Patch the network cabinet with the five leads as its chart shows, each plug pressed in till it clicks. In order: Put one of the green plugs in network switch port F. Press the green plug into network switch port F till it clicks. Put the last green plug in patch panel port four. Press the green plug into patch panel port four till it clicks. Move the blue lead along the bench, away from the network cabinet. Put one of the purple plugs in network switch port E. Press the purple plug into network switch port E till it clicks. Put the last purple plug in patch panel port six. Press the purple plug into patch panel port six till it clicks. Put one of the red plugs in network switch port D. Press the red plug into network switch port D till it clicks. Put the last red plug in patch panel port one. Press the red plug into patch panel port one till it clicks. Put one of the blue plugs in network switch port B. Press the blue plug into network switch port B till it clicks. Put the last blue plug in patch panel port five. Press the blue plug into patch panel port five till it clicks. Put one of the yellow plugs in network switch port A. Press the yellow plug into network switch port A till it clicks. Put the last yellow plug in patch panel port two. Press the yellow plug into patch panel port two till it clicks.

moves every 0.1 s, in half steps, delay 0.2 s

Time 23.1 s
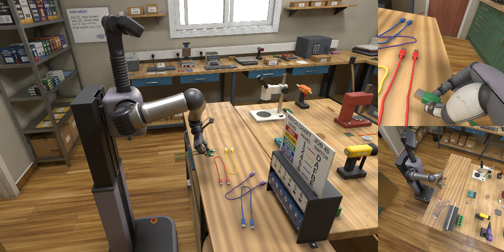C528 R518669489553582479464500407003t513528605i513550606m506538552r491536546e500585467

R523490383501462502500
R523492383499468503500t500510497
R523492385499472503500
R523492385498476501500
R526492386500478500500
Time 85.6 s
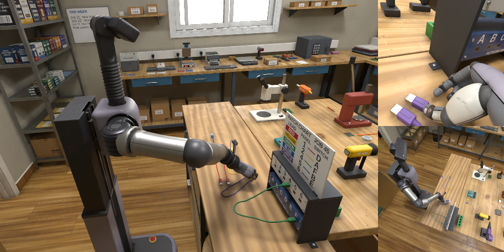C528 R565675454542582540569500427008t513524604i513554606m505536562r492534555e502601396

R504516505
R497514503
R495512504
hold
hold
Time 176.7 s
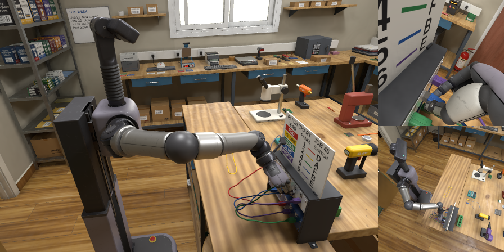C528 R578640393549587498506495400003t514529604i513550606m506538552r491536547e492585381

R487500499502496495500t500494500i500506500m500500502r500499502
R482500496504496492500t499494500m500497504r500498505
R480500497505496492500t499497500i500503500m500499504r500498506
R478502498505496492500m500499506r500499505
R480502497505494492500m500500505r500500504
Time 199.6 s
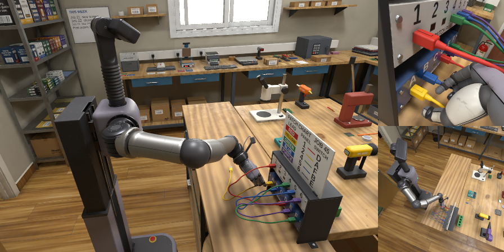C528 R568660429557582511519500402014t513522604i512559605m506537562r492534555e500597391

R454526583500428500500
R447528592500424500500
R438524593500424500500e493510486
R436520587500422500500
R442516573500426500500
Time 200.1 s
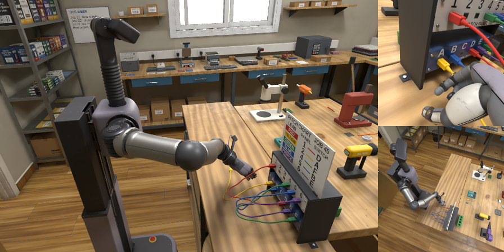C528 R559664444546582535562500421013t513522604i513557605m506537562r492534555e498596386

R450514561500430500500
R459518551500438500500
R467524544500446500500
R478530538500458500500
R486534531501472502500
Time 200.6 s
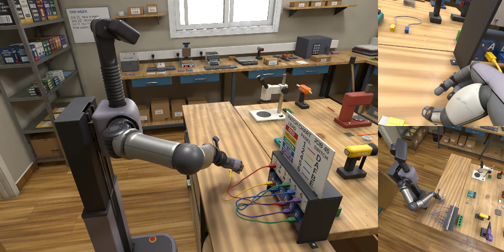C528 R547668460522582553593499463013t513522604i512557605m506537562r492534555e496597383

R491526521501484502500
R495514510
hold
hold
hold
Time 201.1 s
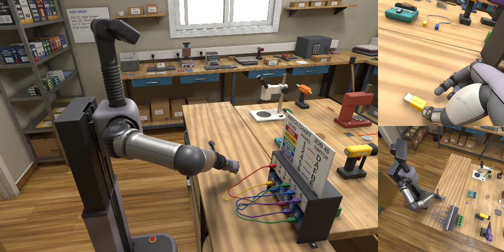C528 R543674466509582557599500483013t513522604i512557605m506537562r492534555e497599384

R501508515
R501516525499502498500
R500524530
R500524523
R500524513
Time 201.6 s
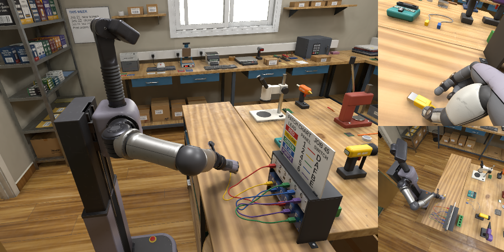C528 R543675468510582557599500483013t513522604i512557605m506537562r492534555e498600386

R500520506
R499514503
hold
hold
Rt499500500
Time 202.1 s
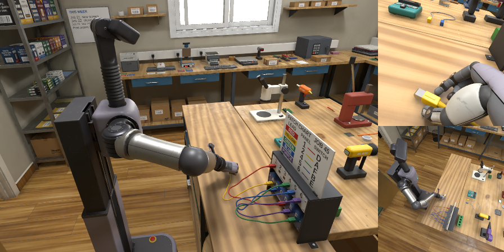C528 R544679471510582557598499483012t513522604i513557605m506537562r492534555e499603389

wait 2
Rt499504500i500495500
hold
Rt499505500
Rt499505500i501494500
Ri501494500
Rt499505500i501494500
Rt499501499i500497499
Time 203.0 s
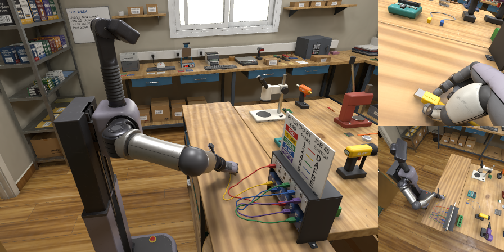C528 R544679471511582557598499483007t514526605i513553606m506537562r492534555e499603389

Rt499509497i501491496m500499499r500500499
Rt500516494i502484493m500500497r500500498
Rt501521492i504481492
Rm500500497r500500497
Rm500500497
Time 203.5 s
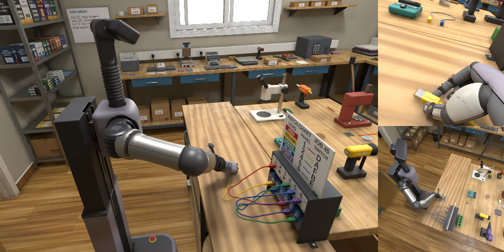C528 R543680471510582557599499483003t514527604i513549605m506537561r492534554e499604389

Rr500500498
Rm500500497r500500498
hold
Rm500500498r500500498
R500500500m500500498r500500498
R500484496500504500500
R503464490500508500500m500500498r500501498e494480485
R507440478500516500500t501517494i503484494m500501498
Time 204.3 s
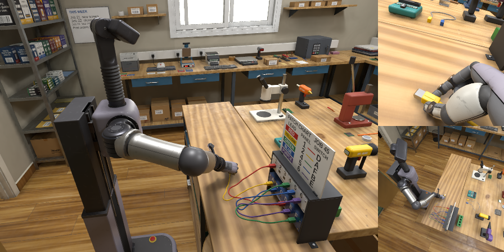C528 R543680471510582557599499483003t514528604i513549605m506537555r492534549e499604389

R509424467500526500500t500511497i502490497
R514416450498536501500t500509497i501492497r500501499
R516410441498546501500i500491497e478454470
R521410435498552501500i501490496r500501500e480456473
R522410432498556501500t501512496i501488495e482462479
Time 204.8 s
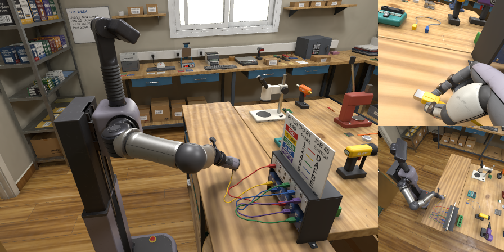C528 R545668465518582555595500470003t513528604i514550606m506538552r492535547e497597385

R526412433498558501500t501514496i502486495
R528414432498560501500t502516494i503485494
R531416433499560503500t502518493i503483493
R534418430497560503500t502519493i503481492
R536426425497560503500
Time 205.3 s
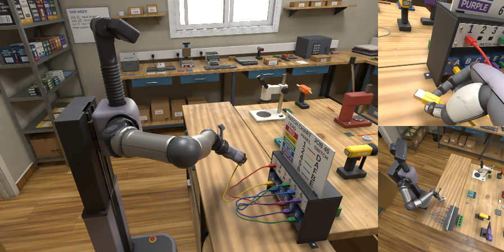C528 R551650450537582543576500435003t513528604i513550605m506538552r492536547e493588381

R539434420496562501500t502515494i501483493
R540452413498562501500t504509497i495489495r500501499
R542470412498560501500t507507498i495491496
R540496419500552500500i501492498
R535518432500542500500t502510497i501493498
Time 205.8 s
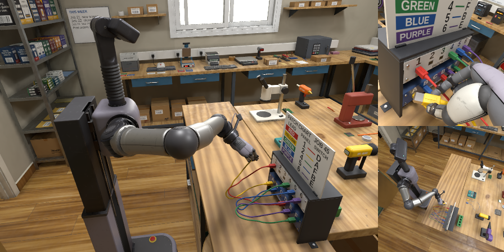C528 R560635433550584522540500408003t511528604i513549605m506538552r492536547e492581382

R526536454500526500500e514528508
R516542475498516501500e511526507
R507530491
R502516499t499508498i502491497
R499504503499500498500
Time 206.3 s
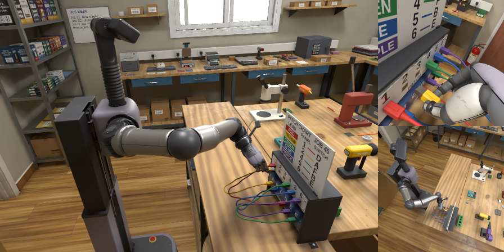C528 R567639418554584507513500401003t516528604i513550606m506538552r492537546e494584383

hold
hold
hold
R503496503494494507500
R510496503489490510500
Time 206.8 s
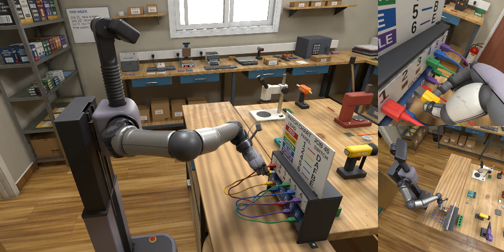C528 R567641418554584506512500401004t515528604i514550606m506538552r492537546e494585384

R514494503484484514500
R517496505484484514500
hold
R505496502493494505500
R499496503
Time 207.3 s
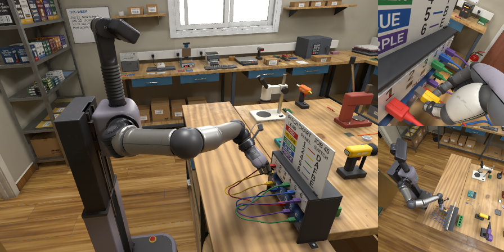C528 R569640418548588504519494402004t515528604i514550606m506538552r492537546e495584386

hold
hold
hold
R503498503502502499500
R506500504503504501500
R510500505
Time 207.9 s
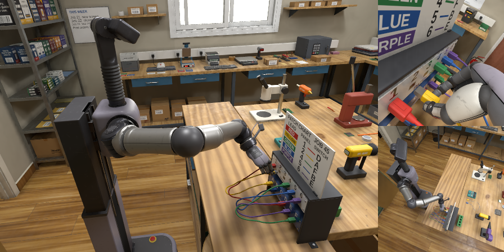C528 R570640418546589502522491403004t515528604i514550606m506538552r492537546e496584387

R508498504
R508498504
R508498505t499509497
R508498505
R509498507
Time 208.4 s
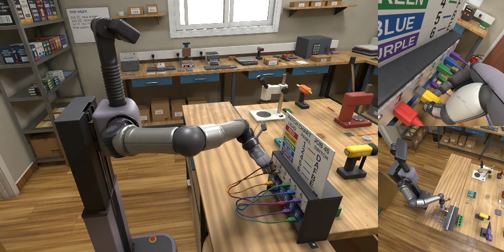C528 R572640418545589503520492402004t515528604i514550606m506538552r492537546e497584388

R511498507t500509497i501490496
R512498508t500511496i501487495
R511498507t501513496i502485495
Rt502515495i503484494
Rt502516494i503481492
